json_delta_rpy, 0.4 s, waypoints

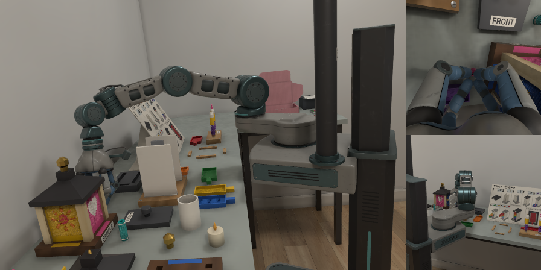R 534 436 39, -10 21 -97, 26 95 18, 13, tips 0 -18 154, 14 0 153, 0 14 153, -15 0 153. Base. Camera -180 995 431, 49 -83 -25, -87 -48 -11

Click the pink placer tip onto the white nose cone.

{"arm": {"position": {"x": -3.0, "y": 6.2, "z": -16.2}, "rotation": {"roll": 0.0, "pitch": -0.1, "yaw": -0.2}, "grip": 0.17, "thumb": {"thumb_x": 0.0, "thumb_y": -5.6, "thumb_z": 2.9}, "index": {"index_x": 8.4, "index_y": 0.0, "index_z": 4.8}, "middle": {"middle_x": 0.0, "middle_y": 9.8, "middle_z": 4.5}, "ring": {"ring_x": -8.1, "ring_y": 0.0, "ring_z": 4.8}}}
